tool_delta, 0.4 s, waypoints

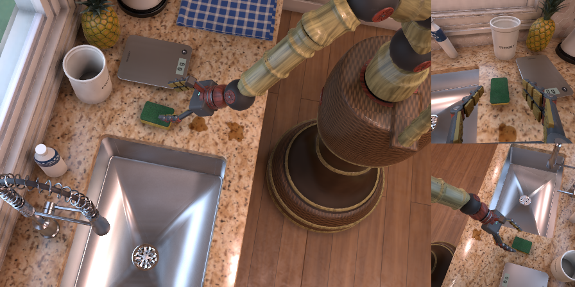R -64 1417 669, -68 69 24, 31 -2 95, 95. Camera 2450, 5 93 36, 100 -5 0

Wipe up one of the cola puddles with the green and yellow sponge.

R488487516503495501500
